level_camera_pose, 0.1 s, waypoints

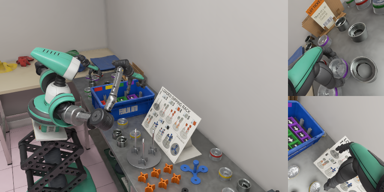R -42 756 1444, 1 100 -1, 75 0 66, 96, tips 15 -12 123, 24 105 124, 6 106 125, -10 40 66, -21 39 59. L -419 1015 2144, -1 100 0, -96 -1 -27, 60, tips 15 -11 124, 24 -85 125, 6 -86 125, -10 -40 61, -21 -39 56. Base. Camera 1059, 1 49 87, 100 -1 0
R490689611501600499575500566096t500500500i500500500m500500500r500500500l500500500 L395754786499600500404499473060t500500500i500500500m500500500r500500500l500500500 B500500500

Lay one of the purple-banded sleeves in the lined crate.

R489689611501600499575500566095t500505501i500492501m500494500 L400744781500600501404500472045t501480498i499509500m500510498r500500497l500500497
